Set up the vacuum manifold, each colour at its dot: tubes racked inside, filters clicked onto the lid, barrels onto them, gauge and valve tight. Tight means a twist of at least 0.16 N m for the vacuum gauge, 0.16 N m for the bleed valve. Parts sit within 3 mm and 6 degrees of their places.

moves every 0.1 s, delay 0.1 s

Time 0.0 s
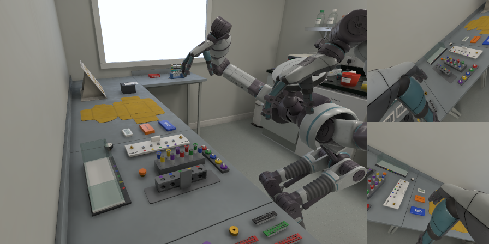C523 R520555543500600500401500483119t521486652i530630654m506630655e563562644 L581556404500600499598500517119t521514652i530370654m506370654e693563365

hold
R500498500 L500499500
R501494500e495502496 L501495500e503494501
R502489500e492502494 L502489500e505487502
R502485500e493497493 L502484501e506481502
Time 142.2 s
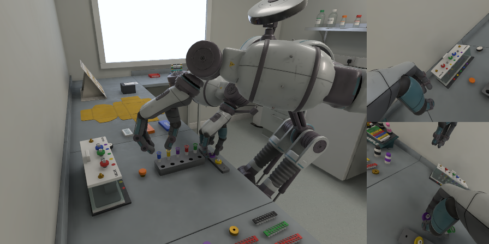C523 R526612436500600500409500458010t521536653i523579655m509554583e495571547 L486572381500600499599500517026t522465653i534419655m509419655e621533355

R445486499e491486523
R446484499499500500500m500501497e493486520
R446486500e494487518
R445486499e495488515
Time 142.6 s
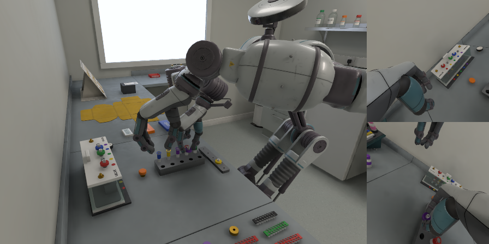C523 R502606436500600500409500458011t521536653i523579655m509555579e491565556 L486572381500600499599500517026t522465653i534419655m509419655e621533355

R445486499e496488512
R446486499e496489510
R446485499e497488507
R446486499e498490504
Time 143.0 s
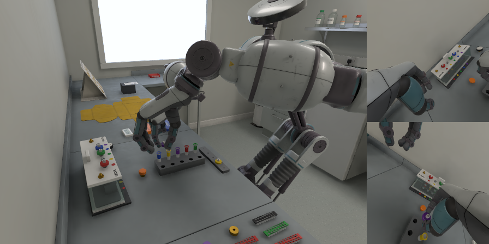C523 R479600436500600500409500458011t521536653i523579655m509555579e489559561 L486572381500600499599500517026t522465653i534419655m509419655e621533355

R445485499e498489502
R446487499e498489499
R446486499e499489496
R446485498e500489493
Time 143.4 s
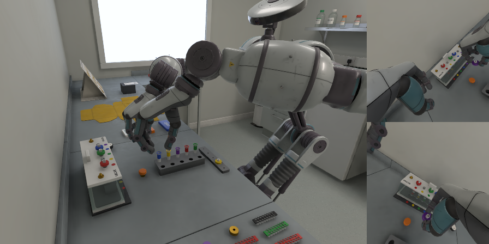C523 R456594435501600500409501458011t521536653i523579655m509555579e488554562 L486572381500600499599500517026t522465653i534419655m509419655e621533355

R446485498e501489490
R446486499e501489487
R446487499e502489484
R449495498e503493481
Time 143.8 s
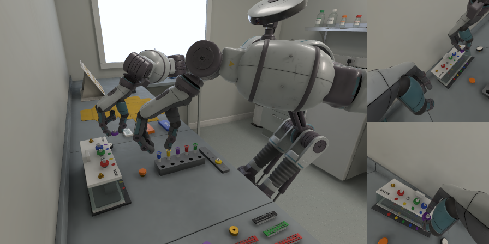C523 R433587435501600500409501458011t521536653i523579655m509555579e489549557 L486572381500600499599500517026t522465653i534419655m509419655e621533355

R455503498
R474519498
R491527499
R501521499
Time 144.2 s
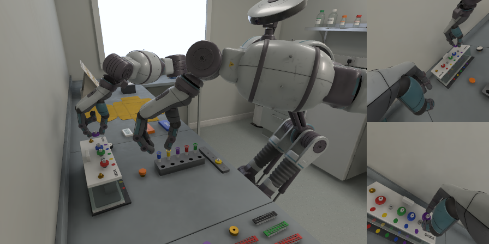C523 R417591435501600499409501458011t521536653i523579655m509555579e490548550 L486572381500600499599500517026t522465653i534419655m509419655e621533355

R501507500
hold
hold
hold
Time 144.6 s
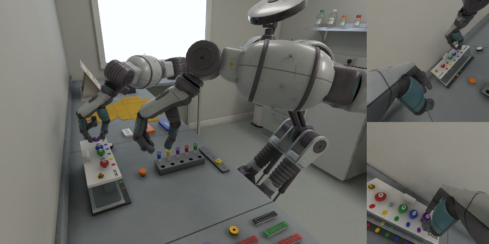C523 R418594435500600499409499458011t521536653i523579655m509555579e490551550 L486572381500600499599500517026t522465653i534419655m509419655e621533355

hold
R502505500
R503509500
R502509500
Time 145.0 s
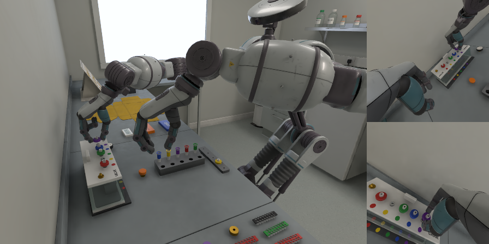C523 R418596435500600499409499458011t521536653i523579655m509555579e490552550 L486572381500600499599500517026t522465653i534419655m509419655e621533355

R499505500
R499505500
R500506500
hold
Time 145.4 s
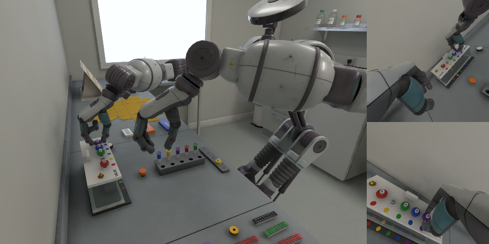C523 R418598435500600499409500458011t521536653i523579655m509555579e491554551 L486572381500600499599500517026t522465653i534419655m509419655e621533355

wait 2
Rt501506499i501494499
Rt501500500i500500501
Rt500499500i500501500
hold
Rt500499500i500501499
Rt500499500
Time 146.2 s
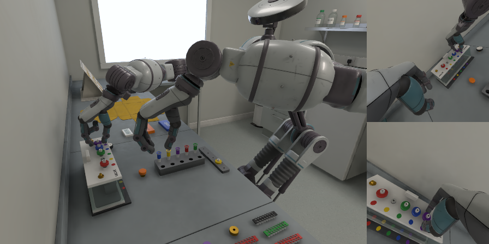C523 R418599435500600499409499458013t521535653i523581655m509555579e491554551 L486572381500600499599500517026t522465653i534419655m509419655e621533355

Rt500495500i499505500m500500501
Rt500493500i499506500m500499507
Rt500496500
Rm500500507
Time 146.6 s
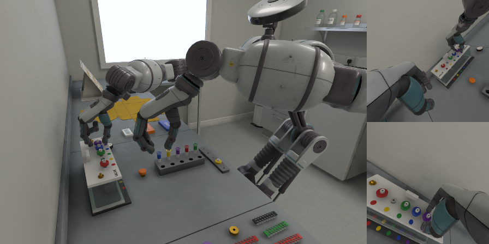C523 R418599435500600499409499458019t521530653i523585655m509555580e491554551 L486572381500600499599500517026t522465653i534419655m509419655e621533355

Rm500500507
Rm500500503
R500499500i500499500m500500503
R500495500m500500503
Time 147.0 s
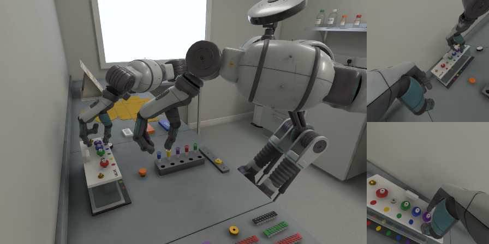C523 R418599435500600499409499458022t521529653i522587655m509554589e491554551 L486572381500600499599500517026t522465653i534419655m509419655e621533355

R500492500e499492500
R501490500
R501492500
hold
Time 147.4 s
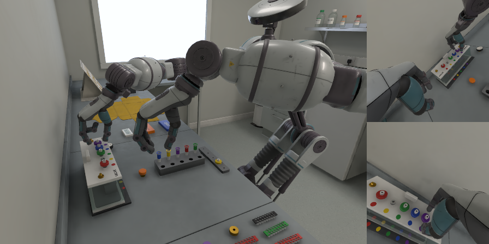C523 R418596435500600499409499458021t521529653i522587655m509554592e490552551 L486572381500600499599500517026t522465653i534419655m509419655e621533355

hold
hold
Rt500503500i500496500
Rt500505500i500495500
Ri500495500
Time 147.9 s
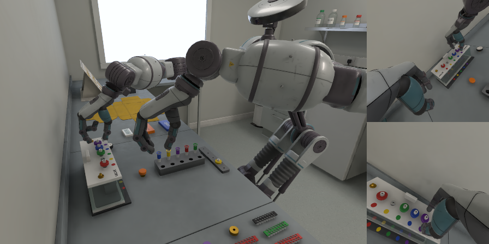C523 R418595434500600499409499458020t521529653i522586655m509554592e490552551 L486572381500600499599500517026t522465653i534419655m509419655e621533355

Rt500504500i501495500
Rt500504500i501495500
Rt500504500i501495500
Rt500504500i500495500
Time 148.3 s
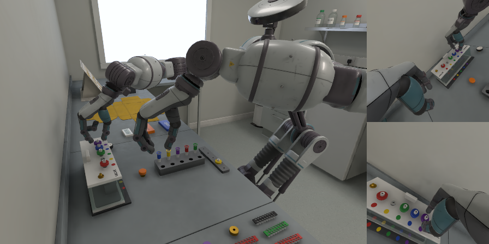C523 R418595434500600499409499458012t521535653i523579655m509554592e490552551 L486572381500600499599500517026t522465653i534419655m509419655e621533355

Rt500504500i500495500
Rt500504500i500495500
Rt500504500i501496500
Rt500504500
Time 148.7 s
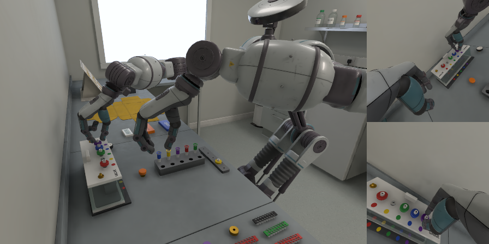C523 R418595434500600499409499458004t522540653i524573655m509554592e490552551 L486572381500600499599500517026t522465653i534419655m509419655e621533355

Rt500504500i500499500
Rt500502499i500496499
Rt500508497i501490496m500500498
Rt501509497i502488496m500499496
